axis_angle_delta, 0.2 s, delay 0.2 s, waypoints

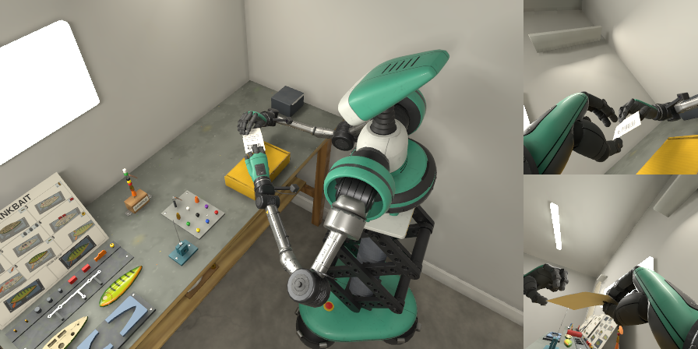R 548 -37 177, -4 99 -16, 21 16 96, 0, tips 15 43 124, 21 55 126, 4 52 125, -12 49 122, -28 50 109. L 450 65 183, 56 -67 -49, -32 37 -87, 26, tips 15 -26 125, 24 -67 125, 6 -67 125, -10 -40 66, -22 -39 60. Base. Camera -87 992 1230, 34 -59 -73, -89 -46 -4

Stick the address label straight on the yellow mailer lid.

right position: 0.0 0.0 0.0; thumb: -0.3 1.1 -0.5; index: 0.0 -0.9 -0.4; middle: 0.0 -0.2 -0.1; ring: 0.0 -0.2 0.0
left position: 1.5 -2.0 -2.4; rotation: -0.73 -0.69 0.03 12.5; gripper: 2.7; thumb: 0.0 0.0 0.0; index: 0.0 0.0 0.0; ring: 0.0 0.0 -0.1; little: 0.1 0.0 0.0
base: 0.0 0.0 0.0
